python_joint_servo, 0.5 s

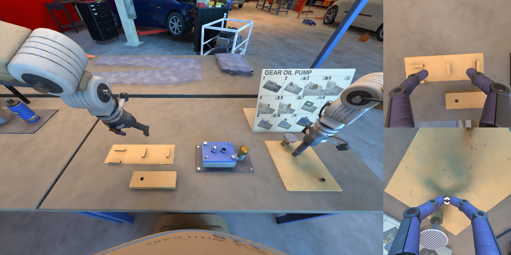R joints 110 55 -127 88 -69 11 -6, 399 -456 32, 0 0 -100, -62 78 0, 8, tips 0 -13 146, 0 12 146. L joints 129 27 -121 122 -62 2 -90, 411 215 143, 31 0 -95, -2 -100 -1, 72, tips 0 45 146, 0 -44 147. Torso joints 431. Base. Head 0 48. Camera 107 -1 518, 67 0 -75, 0 -100 0
right.servo_j([1.927, 0.963, -2.210, 1.542, -1.196, 0.187, -0.111])
right.gripper.move(0.008)
right.move_thumb(0.000, -0.013, 0.146)
right.move_index(0.000, 0.012, 0.146)
left.servo_j([2.247, 0.480, -2.116, 2.138, -1.090, 0.037, -1.574])
left.gripper.move(0.072)
left.move_thumb(0.000, 0.045, 0.146)
left.move_index(0.000, -0.044, 0.147)
torso.move(0.431)
base.move(0.000, 0.000, 0.000)
head.move(0.002, 0.839)

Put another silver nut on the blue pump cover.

right.servo_j([2.160, 0.921, -2.191, 1.628, -1.381, 0.305, -0.316])
right.gripper.move(0.000)
right.move_thumb(0.000, -0.002, 0.142)
right.move_index(0.000, -0.005, 0.139)
left.servo_j([2.251, 0.480, -2.115, 2.137, -1.091, 0.040, -1.575])
left.gripper.move(0.071)
left.move_thumb(0.000, 0.044, 0.146)
torso.move(0.430)
